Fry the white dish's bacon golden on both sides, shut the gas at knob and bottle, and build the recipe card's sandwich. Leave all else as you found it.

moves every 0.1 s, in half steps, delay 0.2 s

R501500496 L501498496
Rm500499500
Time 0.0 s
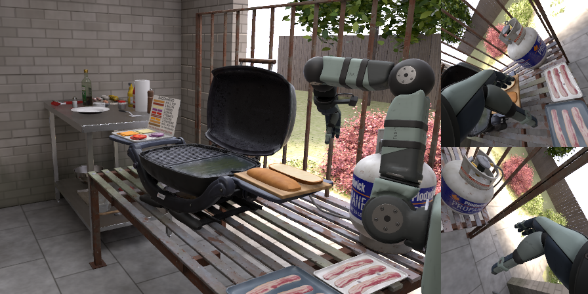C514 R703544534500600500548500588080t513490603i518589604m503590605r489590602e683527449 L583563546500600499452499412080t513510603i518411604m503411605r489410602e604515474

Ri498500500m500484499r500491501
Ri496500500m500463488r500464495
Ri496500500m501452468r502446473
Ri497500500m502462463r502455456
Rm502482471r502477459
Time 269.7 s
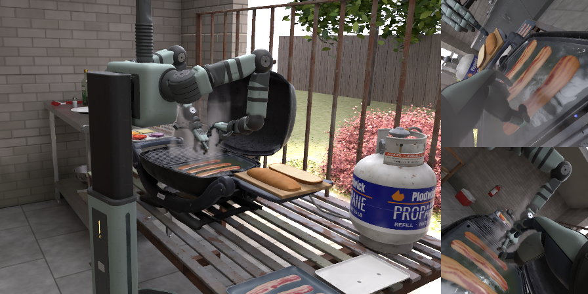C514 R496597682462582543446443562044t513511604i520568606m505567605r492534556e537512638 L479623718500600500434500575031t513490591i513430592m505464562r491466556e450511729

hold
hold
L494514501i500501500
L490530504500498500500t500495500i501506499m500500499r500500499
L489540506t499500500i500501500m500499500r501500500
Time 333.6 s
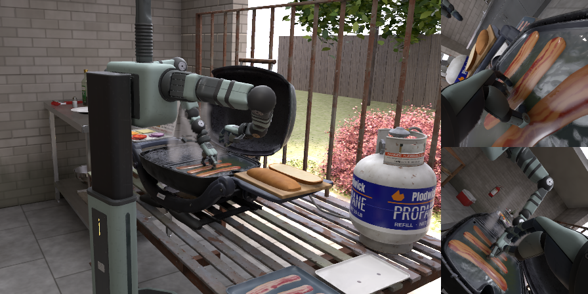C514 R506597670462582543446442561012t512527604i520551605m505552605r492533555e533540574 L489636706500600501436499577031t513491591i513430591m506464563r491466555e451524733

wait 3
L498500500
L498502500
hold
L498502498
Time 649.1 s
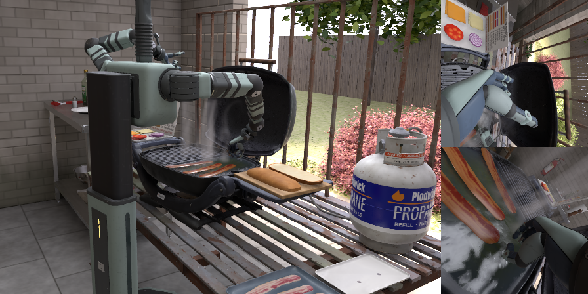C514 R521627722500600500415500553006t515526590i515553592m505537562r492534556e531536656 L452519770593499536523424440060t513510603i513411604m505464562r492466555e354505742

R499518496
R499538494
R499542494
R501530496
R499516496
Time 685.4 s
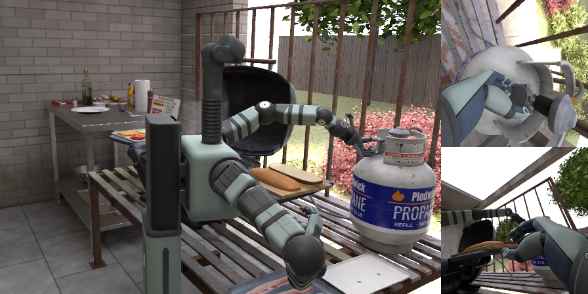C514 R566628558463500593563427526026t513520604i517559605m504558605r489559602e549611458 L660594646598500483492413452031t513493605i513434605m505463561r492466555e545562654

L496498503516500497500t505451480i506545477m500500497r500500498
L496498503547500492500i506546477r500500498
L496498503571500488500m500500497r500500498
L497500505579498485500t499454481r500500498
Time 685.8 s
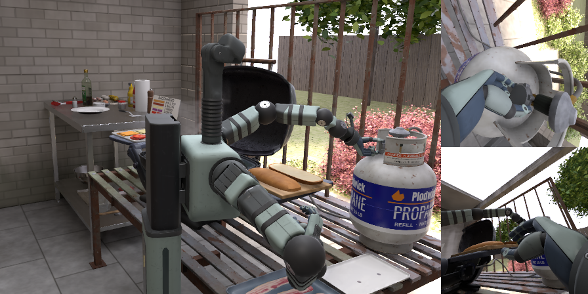C514 R566628558463500593563427526026t513520604i517559605m504558605r489559602e549611458 L660594646598500482489421439029t518490605i511432605m505463558r492466552e545561652

L497496507579498485500
R497498505 L497494509579498485500t490456482m500500498r500500498
L497494507581498484500
L497492505583498484500t489456482m500500498r500499498
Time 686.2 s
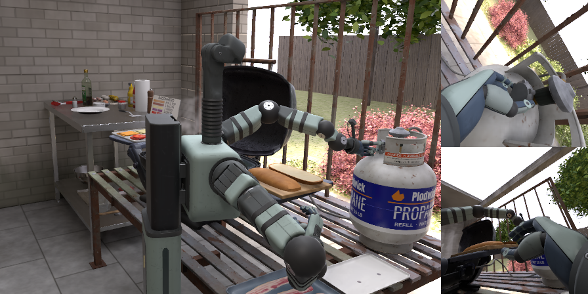C514 R566628558463500593563427526026t513520604i517559605m504558605r489559602e549611458 L660594646598501482483467407027t524488604i511432605m505463556r492466550e548560645

L497492505583500484500
L496492503581500484500t488456482i508548477m500499498
L496494503581498484500
L496494501583498484500t488456482r500499499
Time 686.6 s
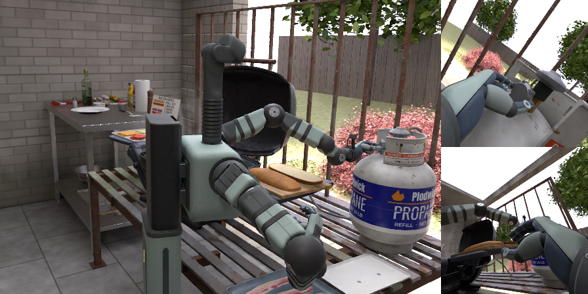C514 R566628559463500593563427526026t513520604i517559605m504558605r489559602e549611458 L660594646598501483483532407028t522488604i511431605m505463553r492465548e552563637

L496494501583500484500
L496496501581500484500
L496496499563500487500t490456481i508550476r500499499
L496496499531500493500
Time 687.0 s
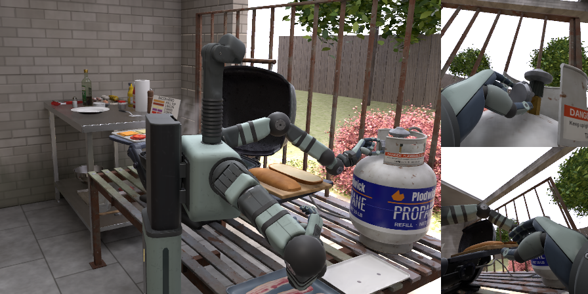C514 R566628559463500593563427526026t513520604i517559605m504558605r489559602e549611458 L660594647598501483488575435028t519488604i511431605m505462553r492465547e556571629

Lt490457482i507550476
hold
hold
hold
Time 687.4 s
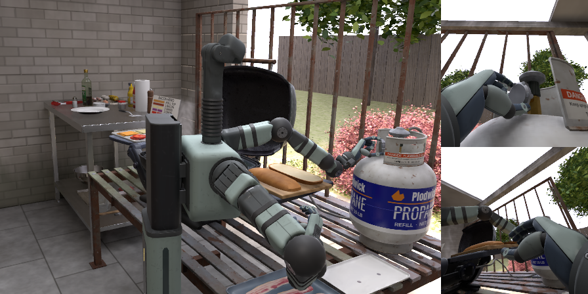C514 R566628559463500593563427526026t513520604i517559605m504558605r489559602e549611458 L660594646598500482490583445028t512487604i512429604m505462553r492464547e556573628

hold
L495498507
hold
hold
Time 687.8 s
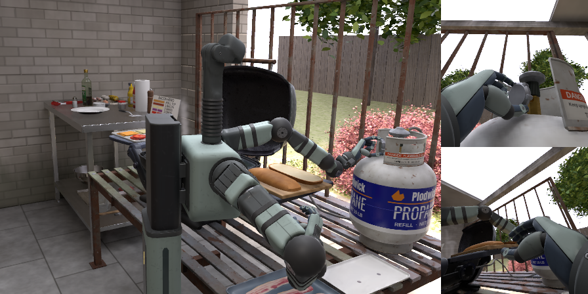C514 R566628558463500593563427526026t513520604i517559605m504558605r489559602e549611458 L660594646598500482490583445028t510487604i513430604m505462553r492464547e556573628

Lt498458483
hold
Lt499466489i504541486
Lt498488498i501515498
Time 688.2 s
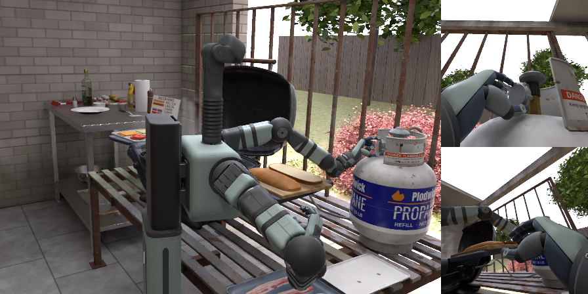C514 R566628558463500593563427526026t513520604i517559605m504558605r489559602e549611458 L660594646598500482490583445028t510487604i514430604m505462553r492464547e556573628

Lt499500500i500499500
Lt500499500
Lt499499500i500498500
Li501498500
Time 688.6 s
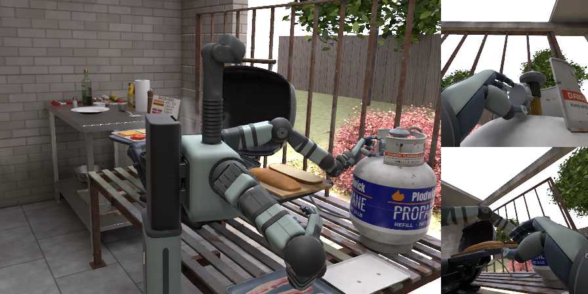C514 R566628559463500593563427526026t513520604i517559605m504558605r489559602e549611458 L660594647598500483490584446033t512491604i513429604m505462553r492464547e556573628

Lt498500499i500496500
L496498503t499504499i500494500m500501503r500501502
Lt499507499m500501506r500501504
Lt500506500i499498501m500501507r500501505
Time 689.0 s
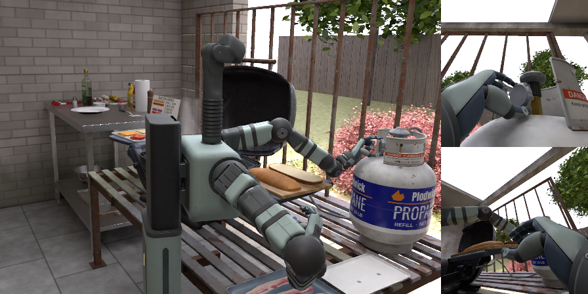C514 R566628559463500593563427526026t513520604i517559605m504558605r489559602e549611458 L660594647598500483491584446036t511493604i513425605m505463553r492464547e556574628

Lt501503501r500501505
Lt501500501i499502501m500500504r500501504
Lt501499501i500503500r500501504
Lt501498500i500503500
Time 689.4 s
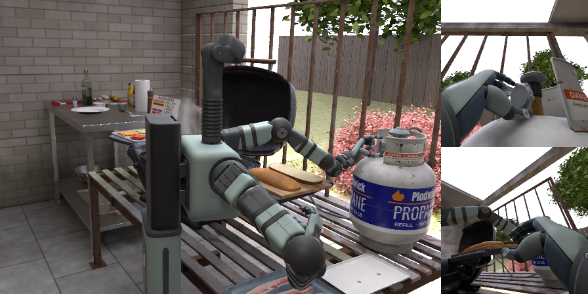C514 R566628559463500593563427526026t513520604i517559605m504558605r489559602e549611458 L660593647598500483491584446040t512497604i512423606m505464561r492466553e556574628

hold
Li500501500m500500501
hold
L498500500
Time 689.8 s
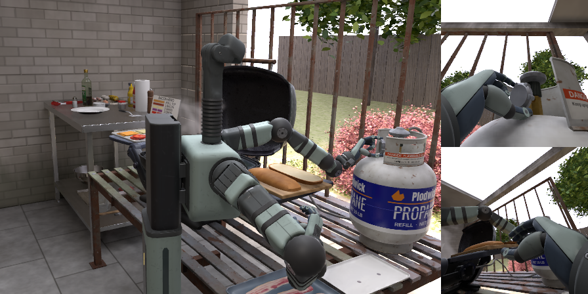C514 R566628559463500593563427526026t513520604i517559605m504558605r489559602e549611458 L660594647598500483490584446037t513495604i513426605m505464562r492466555e556574628

L498500498
hold
hold
hold
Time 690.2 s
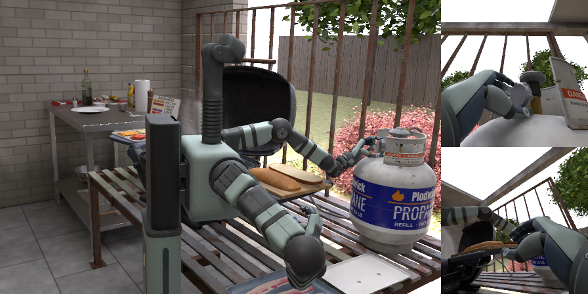C514 R566628559463500593563427526026t513520604i517559605m504558605r489559602e549611458 L660594646598500483490584446037t513495604i513426605m505464563r492466555e556574628

L482498503
L473498507494500501500
L479498508463500506500e488466514
L490498504429500512500e482458525
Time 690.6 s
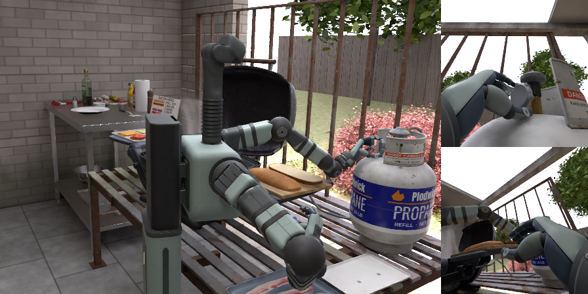C514 R566628559463500593563427526026t513520604i517559605m504558605r489559602e549611458 L657594647598500483490583445037t513495604i513426605m505464563r492466555e556571628

L496498503413500515500
L496498501409500515500
L496498503409502515500
L498496502409502515500
